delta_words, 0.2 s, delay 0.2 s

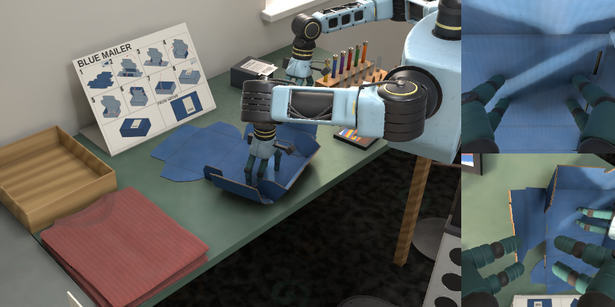R 191 857 1476, -10 98 -18, -47 -20 -86, 33, tips 19 -25 110, 19 25 109, -19 25 109, -19 -25 109. L 93 991 1295, 0 100 0, -50 0 -87, 86, tips 19 52 131, 19 -51 131, -19 -49 131, -19 49 131. Base. Camera 1807, 0 58 82, 100 0 0

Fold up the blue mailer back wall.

R left 90 down 22 away 16 tipnear 1 cw 1 close 8t500503499i500498499m500498499r500502499 L left 1 down 13 near 3 tipaway 0 close 15t500497500i500504500m500504500r500497500 B500500500
